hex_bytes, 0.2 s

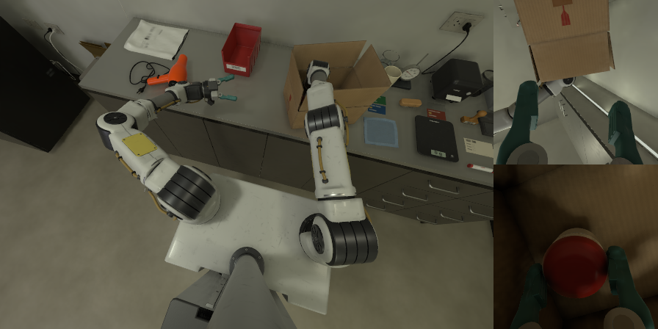R 268 686 617, 5 97 22, 100 -5 1, 60. L -57 583 578, 98 7 17, -13 -41 90, 72. Camera 1608, 0 93 38, 100 0 0

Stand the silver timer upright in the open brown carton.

7EB7F58727FC7F57FF4A2800800800800800800000
